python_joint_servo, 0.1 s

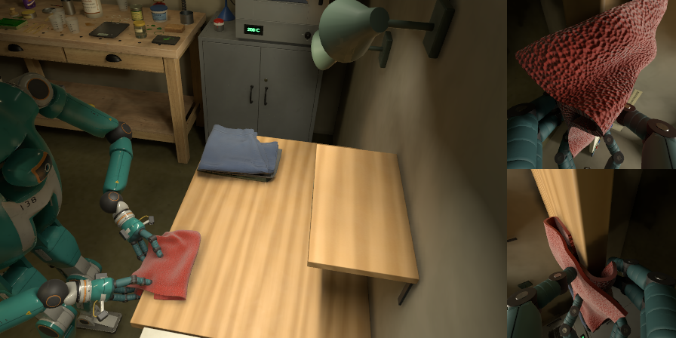R joints 10 33 -34 110 8 -27 -145, 463 -96 797, 78 50 -38, -44 0 -90, 37, tips 0 -27 144, 12 28 146, -12 27 146. L joints 36 37 -69 108 -25 -44 -92, 460 4 798, 79 -48 -39, 44 -1 90, 40, tips 0 30 145, 12 -29 146, -12 -27 145. Torso joints 486. Base. Camera 865 -614 1783, -13 74 -66, 98 20 3
right.servo_j([0.171, 0.572, -0.593, 1.926, 0.144, -0.463, -2.533])
right.gripper.move(0.037)
right.move_thumb(0.000, -0.027, 0.144)
right.move_index(0.012, 0.028, 0.146)
right.move_middle(-0.012, 0.027, 0.146)
left.servo_j([0.623, 0.639, -1.197, 1.887, -0.433, -0.775, -1.606])
left.gripper.move(0.040)
left.move_thumb(0.000, 0.030, 0.145)
left.move_index(0.012, -0.029, 0.146)
left.move_middle(-0.012, -0.027, 0.145)
torso.move(0.486)
base.move(0.000, 0.000, 0.000)

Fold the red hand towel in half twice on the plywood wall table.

right.servo_j([0.165, 0.573, -0.591, 1.943, 0.140, -0.475, -2.531])
right.gripper.move(0.048)
right.move_thumb(0.000, -0.034, 0.146)
right.move_index(0.012, 0.032, 0.147)
right.move_middle(-0.012, 0.031, 0.147)
left.servo_j([0.622, 0.643, -1.200, 1.905, -0.427, -0.789, -1.611])
left.gripper.move(0.052)
left.move_thumb(0.000, 0.037, 0.146)
left.move_index(0.012, -0.033, 0.147)
left.move_middle(-0.012, -0.032, 0.147)
